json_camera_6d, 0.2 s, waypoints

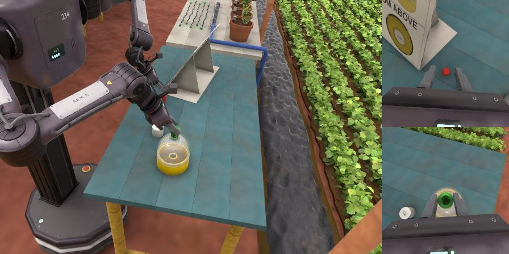R -53 2 929, 50 52 69, 29 66 -70, 34. L -133 -184 1280, 49 53 69, 28 65 -70, 42. Base. Camera 802, 10 -75 -66
{"right": {"position": [-0.053, 0.002, 0.929], "rotation": [0.820, -0.545, -0.176, 0.286, 0.656, -0.699], "gripper": 0.034}, "left": {"position": [-0.133, -0.184, 1.280], "rotation": [0.822, -0.544, -0.171, 0.284, 0.650, -0.705], "gripper": 0.042}, "base": [0.000, 0.000, 0.000]}

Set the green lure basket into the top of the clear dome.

{"right": {"position": [-0.055, 0.012, 0.938], "rotation": [0.818, -0.547, -0.175, 0.288, 0.655, -0.699], "gripper": 0.029}, "left": {"position": [-0.133, -0.184, 1.281], "rotation": [0.822, -0.544, -0.171, 0.284, 0.650, -0.704], "gripper": 0.042}, "base": [0.000, 0.000, 0.000]}
